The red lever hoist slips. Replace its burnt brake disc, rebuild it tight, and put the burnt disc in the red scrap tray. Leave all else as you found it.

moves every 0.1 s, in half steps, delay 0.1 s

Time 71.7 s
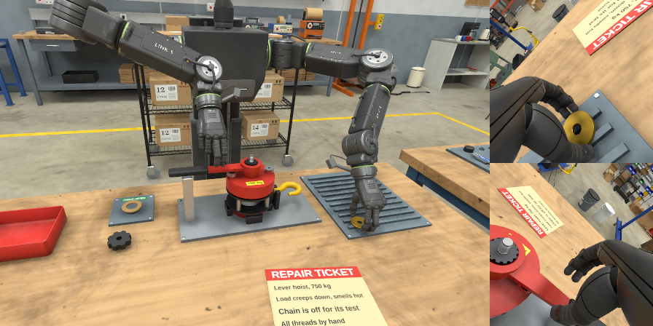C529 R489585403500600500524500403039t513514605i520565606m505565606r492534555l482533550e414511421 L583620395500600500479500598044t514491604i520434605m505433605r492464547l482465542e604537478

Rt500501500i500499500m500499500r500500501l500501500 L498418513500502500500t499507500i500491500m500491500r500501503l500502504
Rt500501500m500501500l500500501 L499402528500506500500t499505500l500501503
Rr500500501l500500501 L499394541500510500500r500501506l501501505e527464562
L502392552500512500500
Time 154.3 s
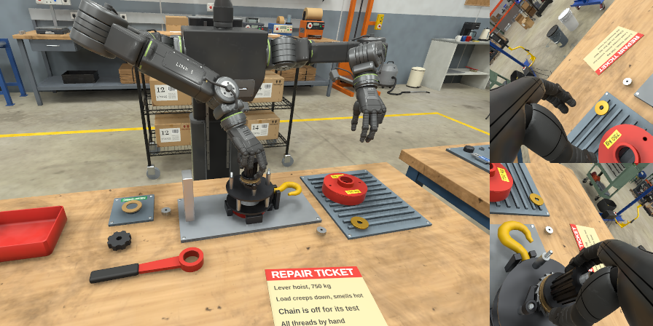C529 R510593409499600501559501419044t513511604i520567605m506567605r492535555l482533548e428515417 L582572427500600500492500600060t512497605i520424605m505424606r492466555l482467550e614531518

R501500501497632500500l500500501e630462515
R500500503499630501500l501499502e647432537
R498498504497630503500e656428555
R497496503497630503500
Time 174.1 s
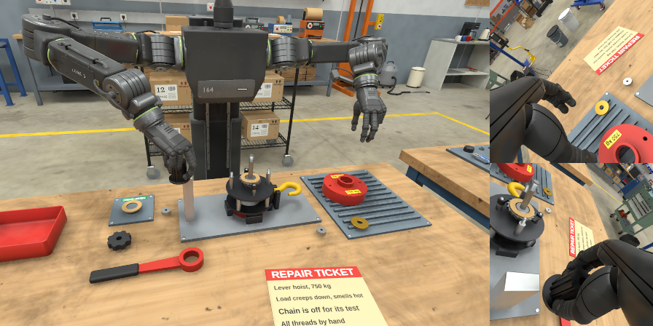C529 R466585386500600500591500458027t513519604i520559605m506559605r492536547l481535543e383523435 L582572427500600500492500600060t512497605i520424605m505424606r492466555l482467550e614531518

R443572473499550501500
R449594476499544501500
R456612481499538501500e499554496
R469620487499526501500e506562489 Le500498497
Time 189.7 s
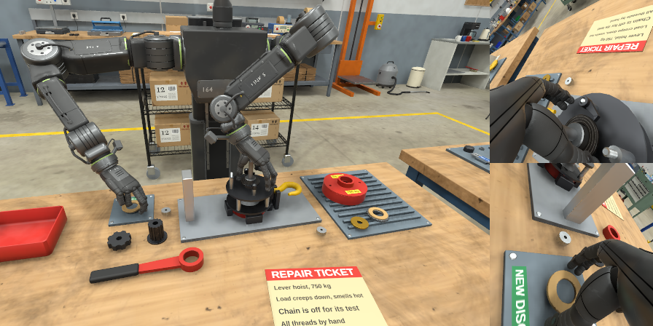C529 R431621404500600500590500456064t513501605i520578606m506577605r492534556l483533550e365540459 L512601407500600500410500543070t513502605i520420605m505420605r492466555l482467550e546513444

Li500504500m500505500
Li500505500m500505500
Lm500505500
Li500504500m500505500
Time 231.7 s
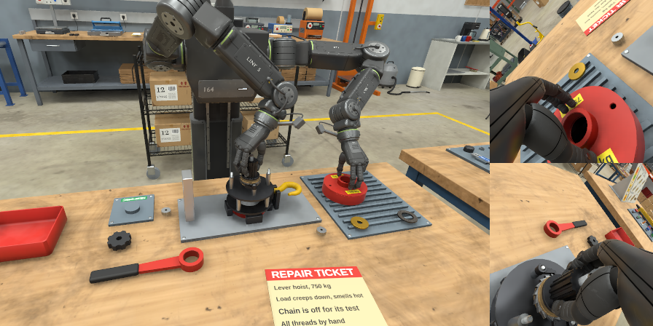C529 R510593409500600500422500437027t513518604i520558606m506558605r491536547l482535543e468504429 L583611430500600500475500597059t513496605i520425606m505425605r492466556l482467550e614536512

Rt501514497i499490498m500493498
R499498501500496500500t500505499i500497499m500498499
R499498501500492500500t500499500i500501500m500501500
R499498501500478500500t500499500i499501500m500501500e489502494
R497500503500462500500t500498500i499502500m500502500e475506485
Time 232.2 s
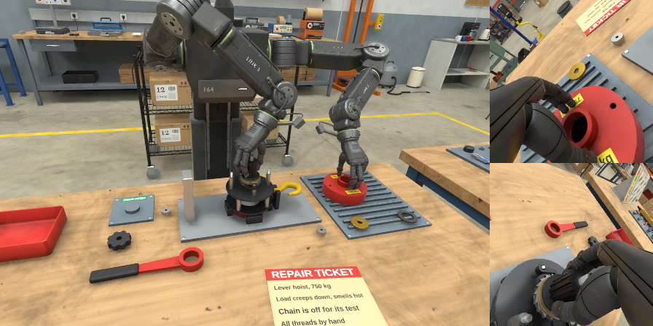C529 R510593409500600500425500434031t514517604i520560606m505560605r491536547l482535543e467503429 L583611430500600500475500597059t513496605i520425606m505425605r492466556l482467550e614536512

R496500501500430500500t500498500i500502500m500502500e446512471
R499500501500400500500t500494500i500506500m500506500r500499501l500500501e439494477
R497498500500378500500i500507500m500507500r500500503l500499503
R497498503499368499500t499496500i500505500m500505500r500500504l500499502e402496473
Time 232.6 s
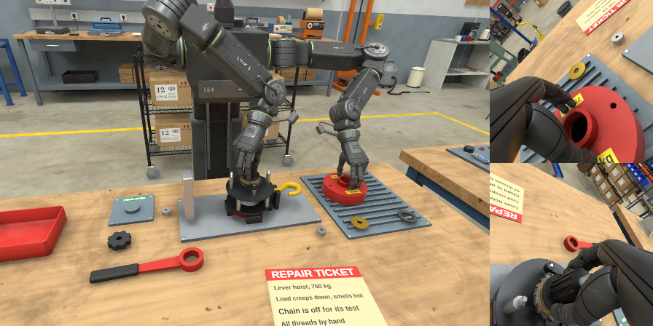C529 R510593408499600500474500403042t513512604i520567606m505567605r491535549l481534545e458503425 L583611430500600500475500597059t513496605i520425606m505425605r492466556l482467550e614536512

R497498506501366499500r500499502l501499504e372530457
R497498503500366497500r500498503
R497498500500366497500r500499504l500500503
R496500501499366499500e389520491
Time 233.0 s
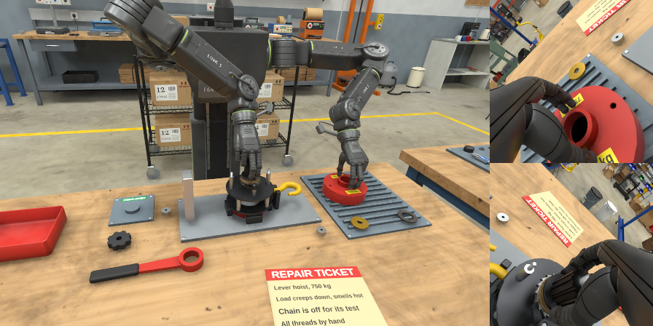C529 R510593408499600501548501413044t513511604i520568606m505567605r491534553l482534548e438506420 L583611430500600500475500597059t513496605i520425606m505425605r492466556l482467550e614536512

R496498504500370500500r500500502e404520495
R496498504501374499500r500500502e425522498
R499498501503388497500l501500501e462502502
R501498499500404497500e483502502
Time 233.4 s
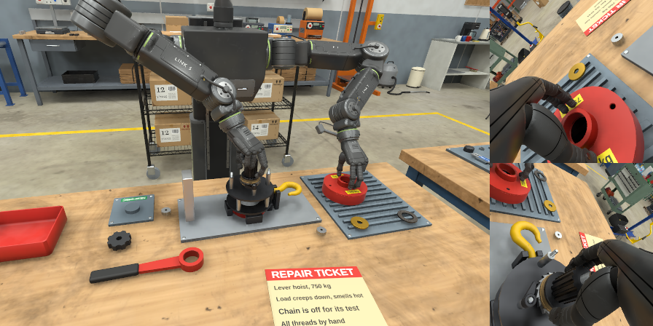C529 R509593409498600501591502458044t513511604i520568606m505567605r491534554l482534549e425509420 L583611430500600500475500597059t513496605i520425606m505425605r492466556l482467550e614536512

R506496497499418496500r500500502e475540490
R504496499497418497500l500499500e453604478
R499498501499402499500l500499500
R493502501501384499500
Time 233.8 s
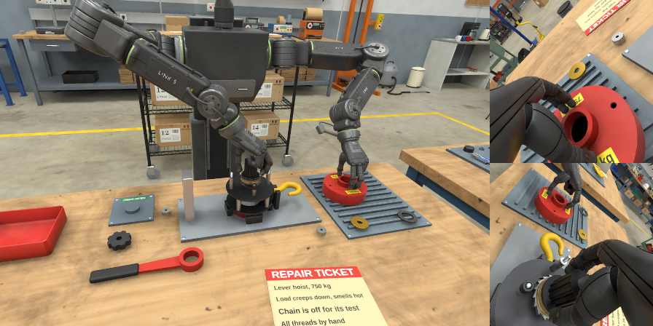C529 R510593408498600499600502505044t513511604i520568606m505567605r491534556l482533550e420520417 L583611431500600500475500597059t513496605i520425606m505425605r492466556l482467550e614536512

R493500501503370497500r501500501
R498498504503378497500r501500500
R500498506503414497500r500500499
hold
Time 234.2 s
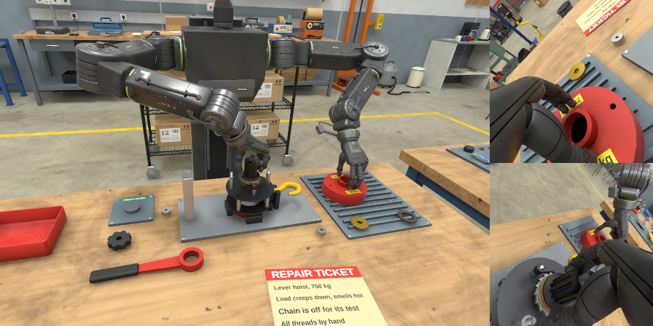C529 R510593408500600500575500566044t513511604i520568606m505567605r492534556l482533550e425536414 L583611430500600500475500597059t513496605i520425606m505425605r492466556l482467550e614536512

R496500504500484500500
hold
hold
R497500503500502500500t500501500i500498500m500499500
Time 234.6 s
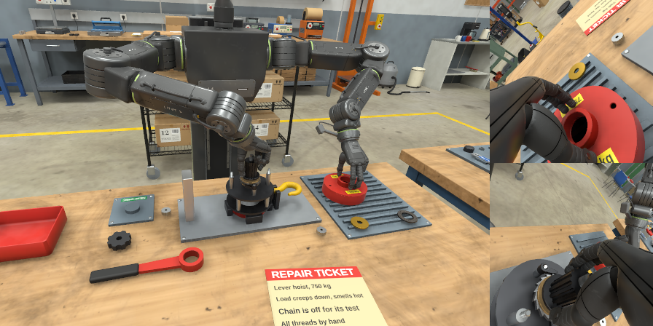C529 R510593408500600500571500571044t513511604i520568606m505567605r492534555l482533550e426537414 L583611430500600500475500597059t513496605i520425606m505425605r492466556l482467550e614536512

R497500503500506500500t500505500i500495500m500495500
R497500503500508500500i500495500
R497500503499508501500t500505500i500494500m500495500
R497500503499508501500t500504500i500494500m500495500
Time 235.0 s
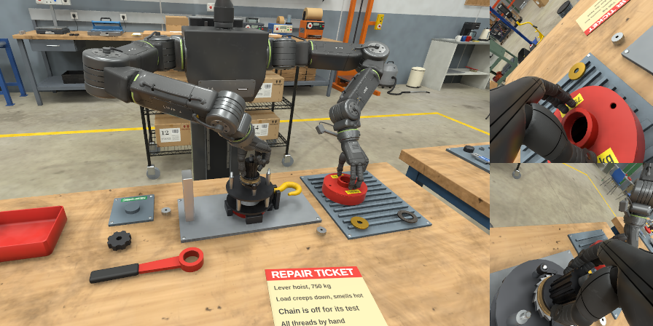C529 R510593409500600500573500568035t513515604i520562606m505563605r492534555l482533550e426537414 L583611430500600500475500597059t513496605i520425606m505425605r492466556l482467550e614536512

R496500501500508500500t500504500i500493500m500495500
R496500501500520500500t500504500i500493500m500495500
R496500501500538500500t500501500i500497499m500499500e474484504
R496500501497570500500t501508498i499494498m500496498r500500499
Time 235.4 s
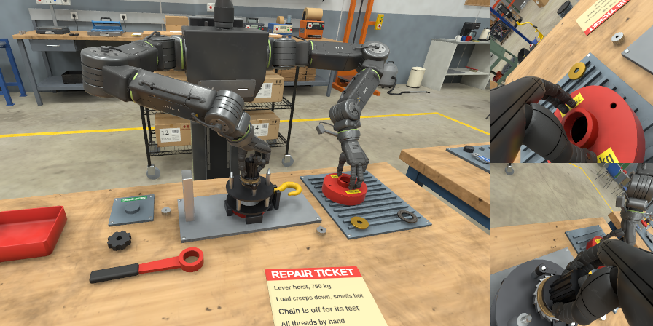C529 R510593409499600500582501557030t512516605i521558606m505559606r492534555l482533550e424536415 L583611430500600500475500597059t513496605i520425606m505425605r492466556l482467550e614536512

R494500500499598499500t502517496i498491497m500493497r500500498l500500498e454438512
R496500501499610499500t503521494i498488496m500490496r500500498l501500498
R496500501500606497500i498487497r500500498
R496500504500600497500r500500498l501501498e505416514
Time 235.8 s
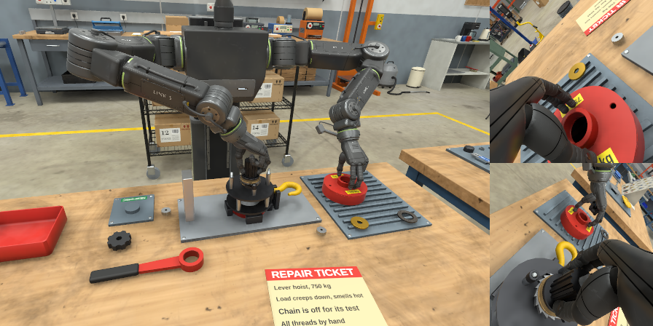C529 R510593408499600499600502509027t513519604i521558605m506559605r492534553l482533548e419524417 L583611431500600500475500597059t513496605i520425606m505425605r492466556l482467550e614536512

R496500504501598499500t502518495r500500498e500470506
R496500504501602499500r500500498l500500498
R497500503499612499500m499489496r500500498l500500498
R497498503497622497500
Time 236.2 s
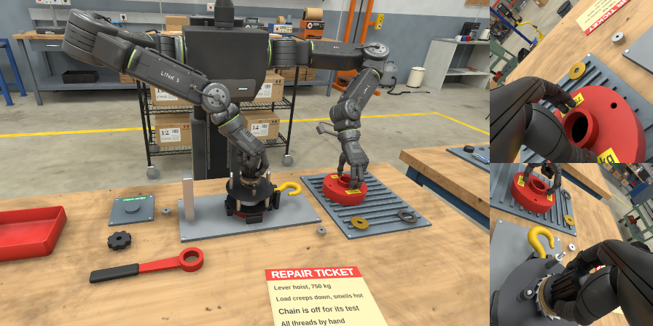C529 R510593409498600501588502453027t512520604i521559606m506560605r492534551l482533546e419521417 L583611430500600500475500597059t513496605i520425606m505425605r492466556l482467550e614536512

R499498501496630498500i497486496r500500498l500500498e571518486
R499498501496632498500e605478494
R497500503497634500500e635430509
R497498503497634500500t503518495m500490497r500501499l500501499e656406529
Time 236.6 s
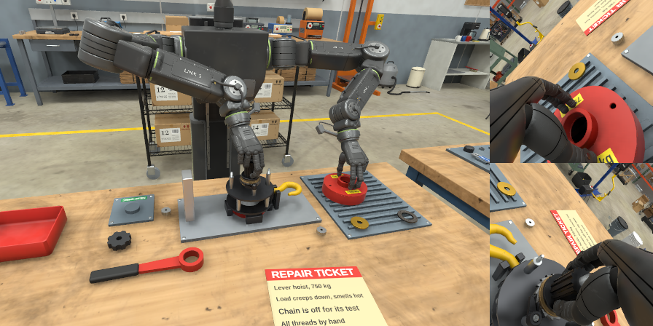C529 R510593409500600501534501406027t512519604i520559606m505559605r492534549l482533544e433519416 L583611430500600500475500597059t513496605i520425606m505425605r492466556l482467550e614536512

R497498503499634501500e665400550
R496498501497634503500e654422560
R496498501497634503500e635456556
R497498503497632503500i498487496r500501499l500501499e618476555
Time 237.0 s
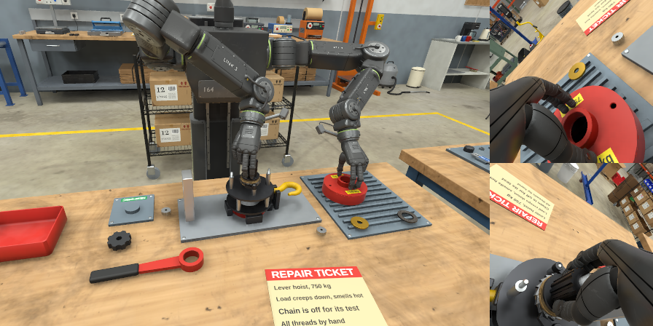C529 R510593409500600501451501413027t514519604i520558606m505558605r492534548l482534543e457506424 L583611431500600500475500597059t513496605i520425606m505425605r492466556l482467550e614536512

R497498503499604501500e587488542
R498498504499562501500
hold
hold
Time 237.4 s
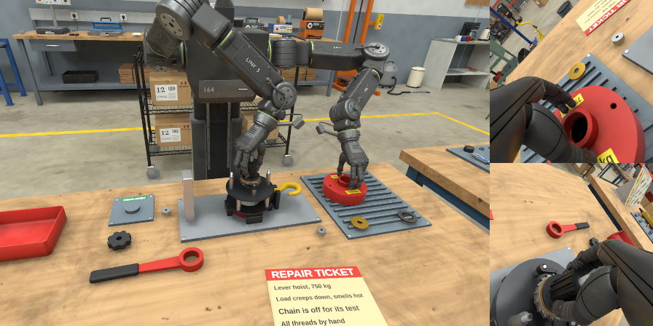C529 R510593409500600500423500436027t513519604i520558605m505558605r492535547l482535542e468504429 L583611430500600500475500597059t513496605i520425606m505425605r492466556l482467550e614536512

hold
R497498503500496500500t501517495i498489497m500492497r499501500
R497498503500490500500t500508499i499495499m500496499
R497498503500478500500t500499500i500501500m500501500r500499500e486504491
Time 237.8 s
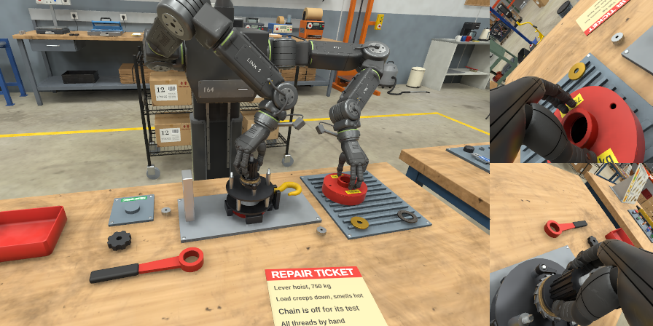C529 R510593409500600500425500434028t514518604i520559606m505559605r491536547l482535542e468504429 L583611430500600500475500597059t513496605i520425606m505425605r492466556l482467550e614536512

R497498503500462500500t500499500r501499500e471506483
R497498500500430500500t500498500i500501500m500502500e448508472
R499498501500400500500t499498500i500501500m500502500
R499498501501378499500t499496500i500503500m500504500
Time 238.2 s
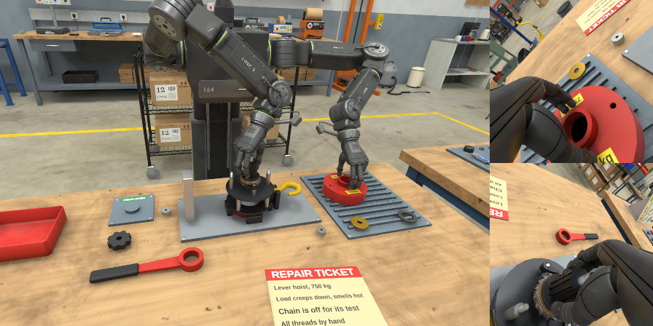C529 R510593408499600500449500414032t514516604i520561606m505561605r492535547l482535542e461504426 L583611430500600500475500597059t513496605i520425606m505425605r492466556l482467550e614536512

R498498504501368499500t499493500i500507500m500507500r500499502l501498502e401498471
R498498504501366499500t499496500r499499505l500498504e373528459
R497500503500366497500l501498504
R497500500500366497500l500499505
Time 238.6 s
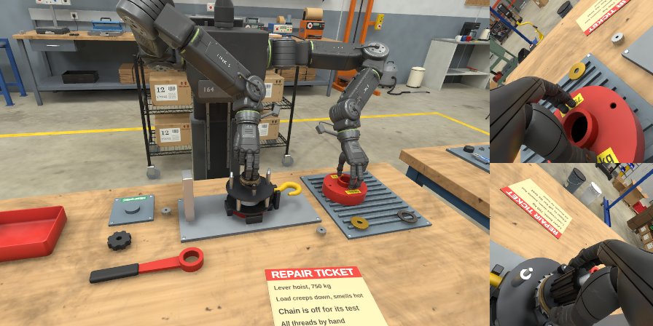C529 R510593409499600501522501402044t513511604i520567606m505567605r492534551l482533546e443506420 L583611430500600500475500597059t513496605i520425606m505425605r492466556l482467550e614536512

R496500501500366497500r500500502e389518491
R497498503499368499500r500500502e405520497
R497498503500374497500e424520499
R497498503500388497500r500500502l500500501e460502504
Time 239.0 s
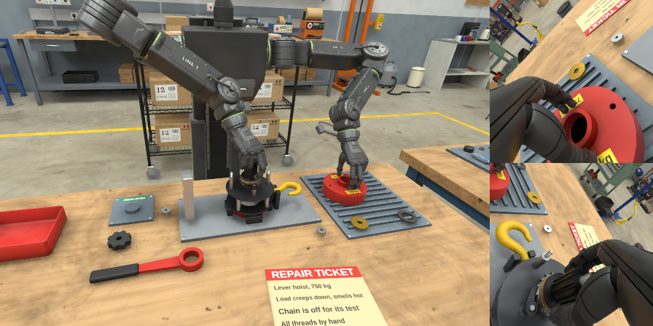C529 R509593409498600500583502444044t513511604i520567606m505568605r492534553l482532549e427509419 L583611430500600500475500597059t513496605i520425606m505425605r492466556l482467550e614536512

R500498500502406496500r500500503e483500502
R504496499499418496500e473534492
R504496499497420497500r500500503e456600478
R501498501499402499500
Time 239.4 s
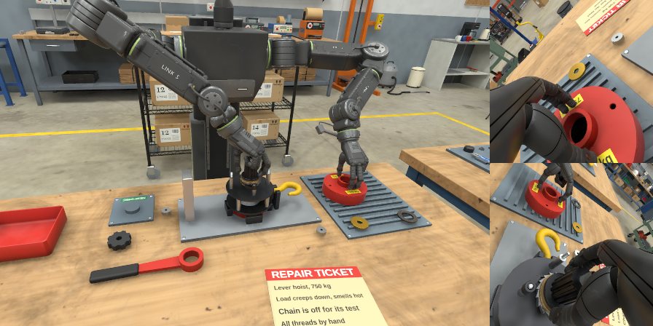C529 R510593408499600500600501491044t513511604i520567606m505568605r492534555l482532550e422514418 L583611430500600500475500597059t513496605i520425606m505425605r492466556l482467550e614536512

R494500503500384500500r500500502
R493500501503370500500
R496498504503378497500
R500498506503414497500r500500499
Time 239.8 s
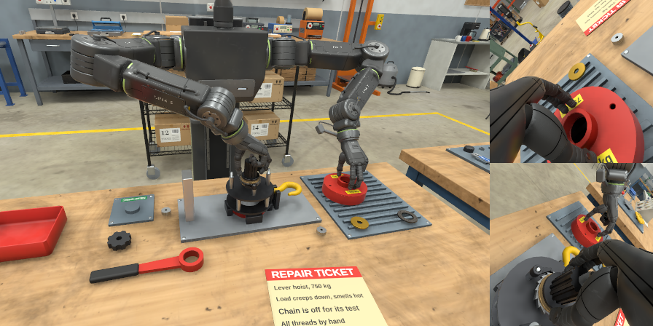C529 R509593408499600499583501555044t513511604i520567606m505568605r492533557l482532550e423534415 L583611430500600500475500597059t513496605i520425606m505425605r492466556l482467550e614536512

hold
hold
hold
Rr500501499
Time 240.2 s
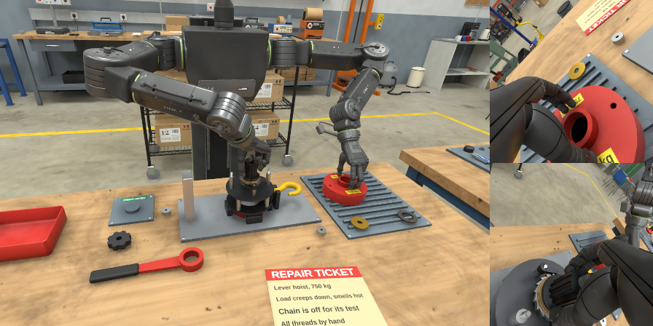C529 R510593409500600500571500570044t513511604i520567606m505568605r492533556l482532550e426537414 L583611430500600500475500597059t513496605i520425606m505425605r492466556l482467550e614536512

Rt500501500i500498500m500499500
R496500501500502500500t500505500i500494500m500495500
R496500501500504500500
R496500501500506500500t500505500i500494500m500495500r500499501
R497500503500508500500t500504500i500493500m500495500
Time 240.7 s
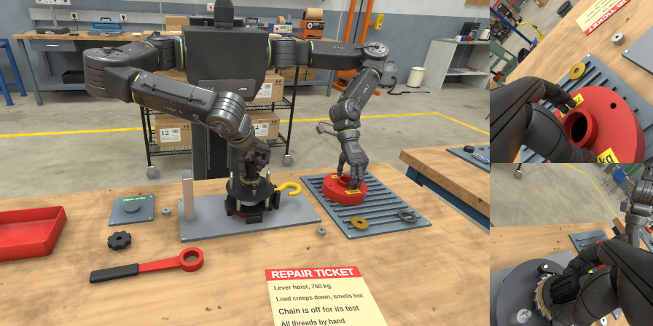C529 R510593409500600500572500569034t513515604i520561606m505563605r492534555l482532550e426537414 L583611430500600500475500597059t513496605i520425606m505425605r492466556l482467550e614536512

R497500503500508500500t500504500i500494500m500495500
R497500503500508500500t500504500i500498499m500495500
R496500501500516500500t500501500i499497499m500499500
R496500501499530499500t501508498i499493498m500496498r500500499
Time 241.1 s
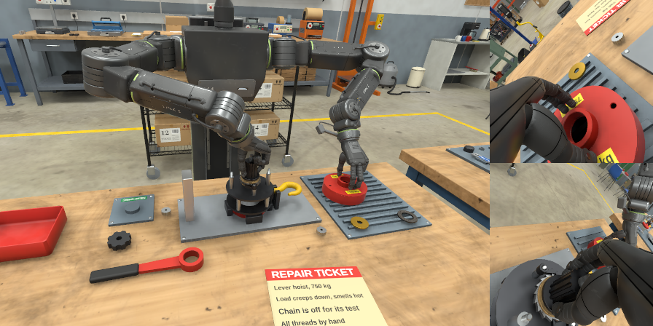C529 R510593409500600500576500565030t512517605i521559605m505559606r492534555l482532550e425536414 L583611430500600500475500597059t513496605i520425606m505425605r492466556l482467550e614536512

R496500501499560499500t501516496i498489497m500493497r500500498l501501498e463472507
R496500501499592501500t502521494i498487496m500490496
R496500501500608500500t502520495i498487497r500500498
R496500501499608499500r500500498l501500498e485400516
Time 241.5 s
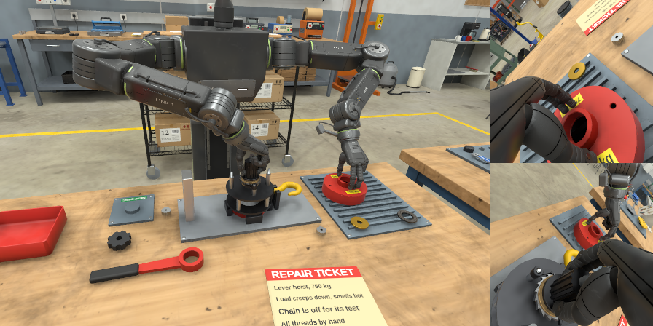C529 R510593409498600500598502520027t512519604i521558605m505559605r492534553l482533548e419529416 L583611431500600500475500597059t513496605i520425606m505425605r492466556l482467550e614536512

R494500503500600497500r500500498e506402516
R494500505500598497500r500500498l500500498e505450509
R496500504501600499500e497502500
R496500501499608499500r500500498l500500498
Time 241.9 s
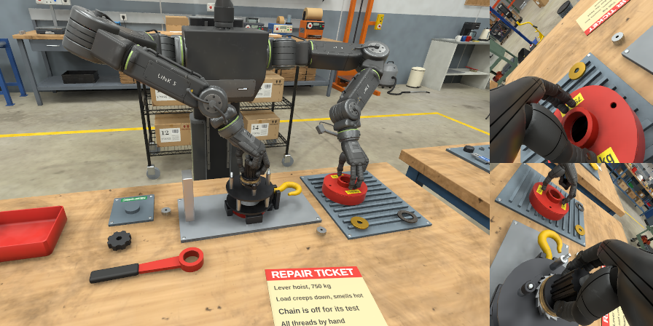C529 R510593409498600501596502471027t511519604i521558606m505559605r492534551l482533546e419519418 L583611430500600500475500597059t513496605i520425606m505425605r492466556l482467550e614536512

R496500501497618497500
R496498501496626498500e560524486
R497500503497632497500t504518495i497486496r500501498l500501499e594490490
R497500503499634499500e627444503
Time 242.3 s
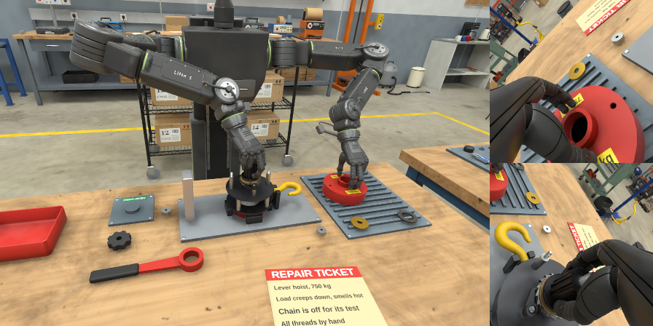C529 R510593409500600501556501417027t512520604i521559606m505559605r492534549l482533544e426523416 L583611430500600500475500597059t513496605i520425606m505425605r492466556l482467550e614536512

R497500503499634501500e653412523
R497500503497632503500e664402543
R497498503497632503500e663410560
R496498501497634503500r500501499l500501499e639448555
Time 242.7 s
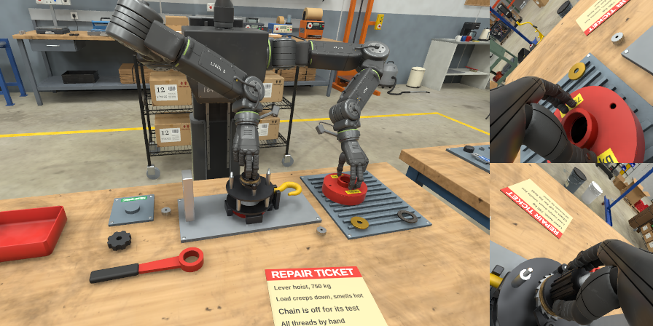C529 R510594409500600501475501403027t513519604i520558606m505559605r492534548l482534544e450509421 L583611430500600500475500597059t513496605i520425606m505425605r492466556l482467550e614536512

R496498501499634501500e622472554
R497498503499614501500e596488546
R497498503499574501500
hold
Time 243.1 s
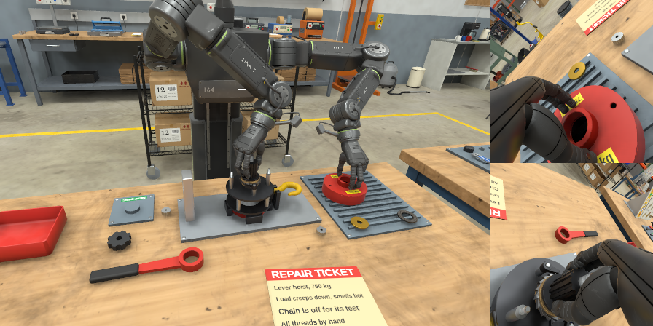C529 R510594409500600500427500432027t514518604i520558606m505558605r492535547l482535543e466504428 L583611430500600500475500597059t513496605i520425606m505425605r492466556l482467550e614536512

hold
Rt501514497i499490498m500495499r500501499
hold
Rt501512498i499492498m500495499
R499498501500498500500t500505499i499497499m500498499r500500501
